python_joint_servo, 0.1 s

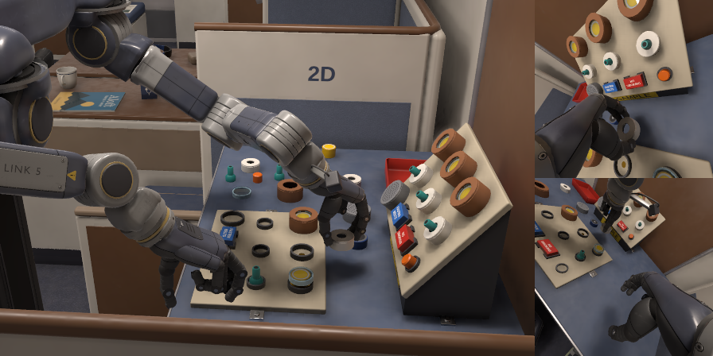R joints 94 104 -110 136 64 -33 35, 341 -251 131, 0 0 -100, 94 34 0, 68, tips 15 5 124, 24 88 126, 6 88 126, -10 40 66, -22 39 59. L joints -3 57 -61 73 10 -105 86, 551 0 83, 0 1 -100, -84 -55 0, 37, tips 15 -20 124, 24 -73 125, 7 -72 125, -10 -42 56, -22 -42 51. Torso joints 619. Base. Camera 490 -989 699, -6 89 -46, 100 7 0
right.servo_j([1.644, 1.807, -1.912, 2.373, 1.110, -0.584, 0.614])
right.gripper.move(0.068)
right.move_thumb(0.015, 0.005, 0.124)
right.move_index(0.024, 0.088, 0.126)
right.move_middle(0.006, 0.088, 0.126)
right.move_ring(-0.010, 0.040, 0.066)
right.move_little(-0.022, 0.039, 0.059)
left.servo_j([-0.056, 0.993, -1.059, 1.281, 0.183, -1.825, 1.501])
left.gripper.move(0.037)
left.move_thumb(0.015, -0.020, 0.124)
left.move_index(0.024, -0.073, 0.125)
left.move_middle(0.007, -0.072, 0.125)
left.move_ring(-0.010, -0.042, 0.056)
left.move_little(-0.022, -0.042, 0.051)
torso.move(0.619)
base.move(0.000, 0.000, 0.000)

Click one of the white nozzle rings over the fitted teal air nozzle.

right.move_index(0.023, 0.088, 0.125)
right.move_middle(0.006, 0.089, 0.126)
right.move_little(-0.021, 0.039, 0.060)
left.servo_j([0.003, 0.953, -1.095, 1.408, 0.192, -1.784, 1.395])
left.gripper.move(0.022)
left.move_thumb(0.017, -0.039, 0.120)
left.move_index(0.023, -0.062, 0.123)
left.move_middle(0.006, -0.064, 0.123)
left.move_ring(-0.010, -0.044, 0.056)
left.move_little(-0.021, -0.041, 0.051)
